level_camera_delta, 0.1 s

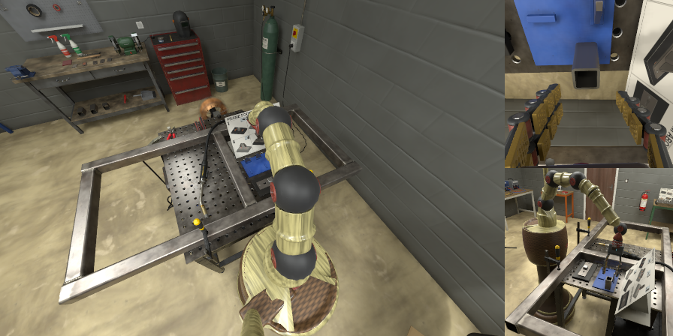R 121 836 806, 39 91 17, -44 2 90, 70. Base. Camera 976, 0 81 58, 100 0 0

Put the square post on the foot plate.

R500521498500501500500 B500500500
